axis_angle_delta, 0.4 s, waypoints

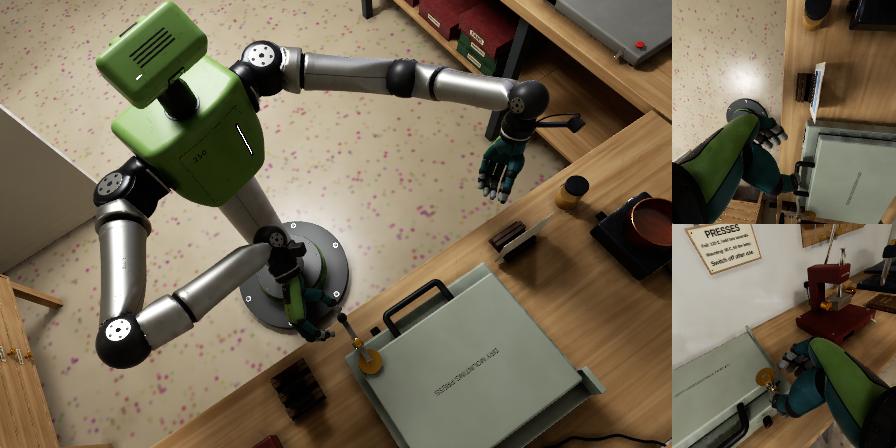R 555 -125 226, 70 30 -64, 39 -92 0, 39, tips 15 20 124, 21 74 125, 4 74 125, -13 74 121, -27 76 110. L 679 323 280, 33 -78 -53, 29 -45 85, 54, tips 15 -12 124, 21 -82 125, 4 -81 125, -13 -82 122, -28 -84 110. Camera 788 -191 1199, -35 23 -91, 75 65 -13

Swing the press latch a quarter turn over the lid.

right position: 0.0 -7.3 4.5; rotation: 0.00 0.01 1.00 7.0; gripper: 4.8; thumb: 0.0 -0.6 0.0; index: 0.0 0.4 0.0; middle: 0.0 0.4 0.0; ring: 0.0 0.5 0.0; little: 0.0 0.4 0.0
left position: 0.0 0.0 0.0; gripper: 5.5; thumb: 0.0 0.0 0.0; index: 0.0 0.0 0.0; middle: 0.0 0.0 0.0; ring: 0.0 0.0 0.0; little: 0.0 0.1 0.0
